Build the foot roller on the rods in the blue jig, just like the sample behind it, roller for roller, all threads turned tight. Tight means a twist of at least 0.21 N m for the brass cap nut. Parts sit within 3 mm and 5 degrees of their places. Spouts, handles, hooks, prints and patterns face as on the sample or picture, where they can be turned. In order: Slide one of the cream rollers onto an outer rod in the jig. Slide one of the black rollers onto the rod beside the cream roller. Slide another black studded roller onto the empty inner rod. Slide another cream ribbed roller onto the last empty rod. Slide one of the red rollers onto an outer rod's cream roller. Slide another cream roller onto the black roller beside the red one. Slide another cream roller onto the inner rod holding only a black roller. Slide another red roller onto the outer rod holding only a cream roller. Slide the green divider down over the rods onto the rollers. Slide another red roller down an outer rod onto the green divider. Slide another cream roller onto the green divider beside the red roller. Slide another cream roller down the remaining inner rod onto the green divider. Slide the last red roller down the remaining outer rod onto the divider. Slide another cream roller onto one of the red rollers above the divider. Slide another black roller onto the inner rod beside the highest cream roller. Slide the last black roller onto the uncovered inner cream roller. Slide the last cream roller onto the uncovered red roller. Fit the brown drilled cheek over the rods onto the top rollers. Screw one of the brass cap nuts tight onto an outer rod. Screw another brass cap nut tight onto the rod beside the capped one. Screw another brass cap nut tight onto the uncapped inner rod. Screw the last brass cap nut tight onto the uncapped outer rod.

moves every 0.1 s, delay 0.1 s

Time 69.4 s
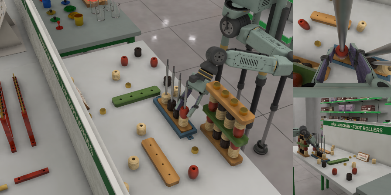C540 R538728502453577456432500573043e654702542

R519482518e518487512
R515475516500497500500
R508467512500494500500
R503458511500490500500
R501449511500488500503
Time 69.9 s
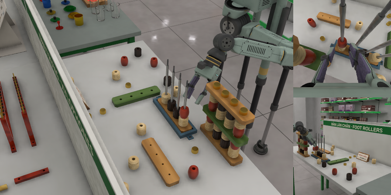C540 R546716510455576454429500570043e660694546

R501446511500487499500e484453495
R499446510501486499500e481449497
R493451507500484500500
R486459503500484500500
R477473497500484500500
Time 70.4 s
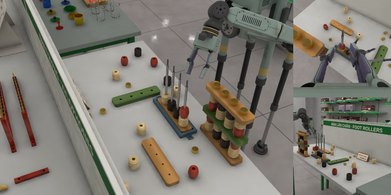C540 R545688515468577444413500550046e650670544

R469486490500483500503
R461502484499483500500e448474492
R456514480499484500504e442488488
R455523479499484500500e440501486
R457530479500484500500e441507488
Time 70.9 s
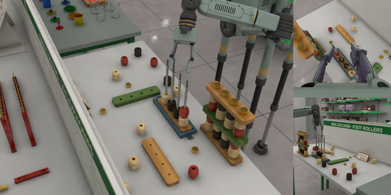C540 R528683510487577437402500521050e624656539

R459536480500484500500e442510492
R462539482499483500500
R464543484499482501500
R467545486499482501503
R471544488500482500500
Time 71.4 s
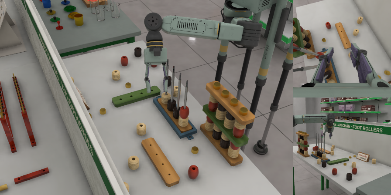C540 R506701500507577436401500489050e592662535

R475542490500483500503
R481536492499486500500e463520507
R485530494499489500500
R490521496500493500500
R495514497500496500500
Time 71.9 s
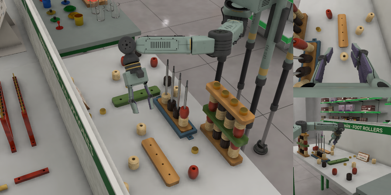C540 R494720495526576441408500461053e569673538

R498507498
hold
hold
hold
hold
Re501492502
